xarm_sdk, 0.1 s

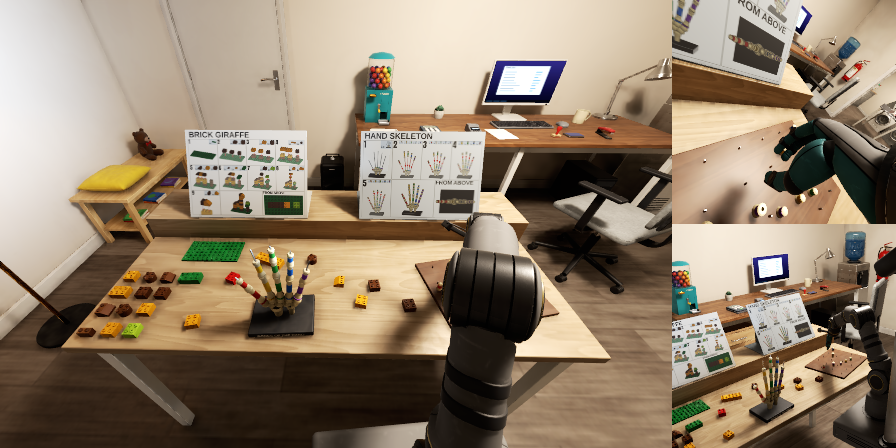R 523 -264 880, 12 9 -99, 53 -85 -1, 24, tips 13 21 104, 21 57 105, 5 58 106. Base. Camera 26 152 1416, 78 -6 -62, -7 -100 0
arm.set_servo_cartesian([522.5, -264.3, 880.1, -179.4, -8.8, 32.0])
arm.set_gripper_position(254)
arm.move_thumb(12.8, 21.1, 104.5)
arm.move_index(20.5, 57.4, 105.4)
arm.move_middle(5.3, 58.0, 105.6)
base.move(0.0, 0.0, 0.0)

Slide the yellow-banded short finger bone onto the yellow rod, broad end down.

arm.set_servo_cartesian([533.9, -325.4, 849.2, -179.9, -8.5, 29.9])
arm.set_gripper_position(251)
arm.move_thumb(13.0, 21.3, 104.5)
arm.move_index(20.5, 57.0, 105.4)
arm.move_middle(5.2, 57.3, 105.5)
base.move(0.1, 0.2, 0.0)
